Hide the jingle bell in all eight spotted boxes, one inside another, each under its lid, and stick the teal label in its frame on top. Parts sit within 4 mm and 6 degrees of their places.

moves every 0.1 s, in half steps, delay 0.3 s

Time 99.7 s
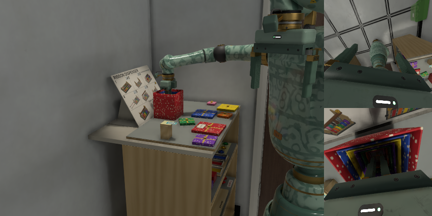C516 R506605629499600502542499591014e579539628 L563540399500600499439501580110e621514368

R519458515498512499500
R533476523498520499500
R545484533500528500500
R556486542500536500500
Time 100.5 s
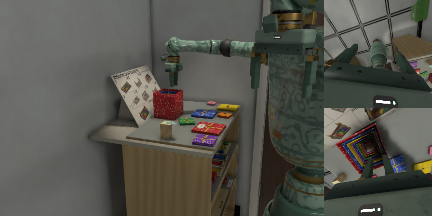C516 R514584635499600502557499582028e589533634 L563540399500600499439501580110e621514368

R561506546498540499500
R561516546498538499500
R561522546500538500500
R561526546500540500500
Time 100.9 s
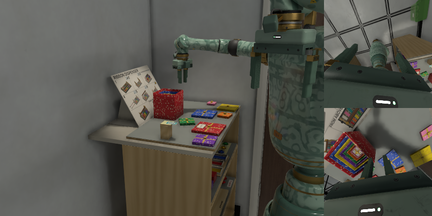C516 R528581646500600502581499559028e601533638 L563540399500600499439501580110e621514368

R561528546500540500500
R561530546498538499500e547510505
R561530546498538499500e546512503
R561532546500540500500
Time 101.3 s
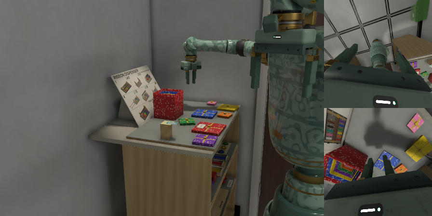C516 R541586656500600501594500533028e612534640 L563540399500600499439501580110e621514368

R561534546500540500500
R562538544500540500500
R559538545499538502500
R561540546499540502500
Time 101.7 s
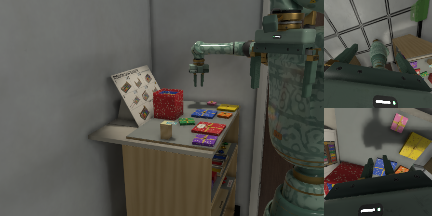C516 R553592666500600500600500505028e622536641 L563540399500600499439501580110e621514368

R558540543500538500500e525508497
R553538540500534500500e520512498
R541540532500526500500
R527544521500518500500
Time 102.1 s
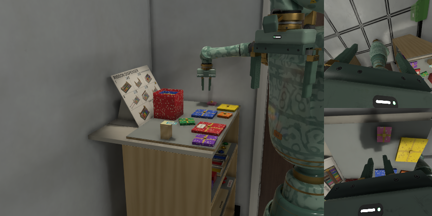C516 R566601676500600500597500475028e629536640 L563540399500600499439501580110e621514368

R514542511502510501500
R505532504
R502520501
R500508500500500500500
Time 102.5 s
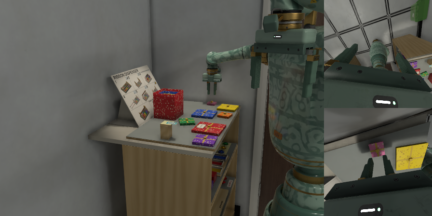C516 R575610683500600499590500457028e632538640 L563540399500600499439501580110e621514368

hold
hold
hold
R502506501
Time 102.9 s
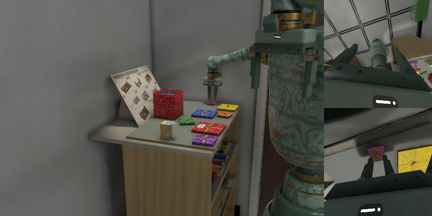C516 R576615683499600500589501455028e631538640 L563540399500600499439501580110e621514368

R499514504
R498522506
R499528504
R499524502
R499516502
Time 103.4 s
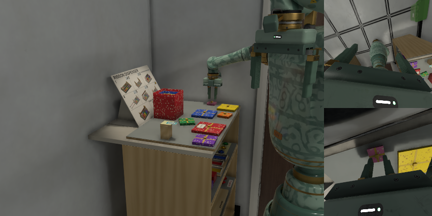C516 R576616684500600500589500455028e630539640 L563540399500600499439501580110e621514368

R500508500
hold
hold
R500498500500500500472
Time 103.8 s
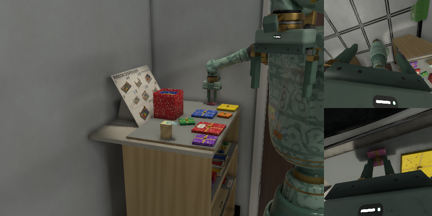C516 R575621684500600500589500455028e627539640 L563540399500600499439501580110e621514368

hold
hold
hold
hold
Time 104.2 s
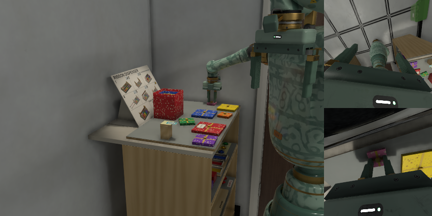C516 R575621684500600500589500455028e627539640 L563540399500600499439501580110e621514368

hold
R501490498
R501478498
R495462496500496500500e511500499
R487450490500490497500e508502499
R472444478501480498500e504496498
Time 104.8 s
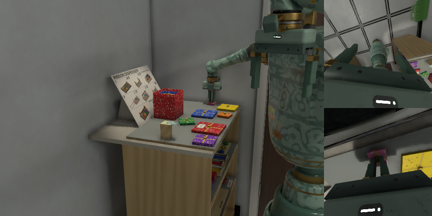C516 R575621684500600500589500455012e627539640 L563540399500600499439501580110e621514368

R457444468500472500500
R447444460500466500500
R442442457500462500500
R439442454500462500500
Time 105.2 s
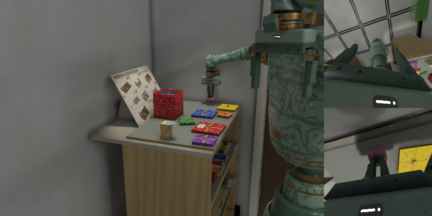C516 R572611682500600500592500462012e630539640 L563540399500600499439501580110e621514368

R441444455500462500500
R439446454500460500500
R441448455498462499500
R441450455500462500500
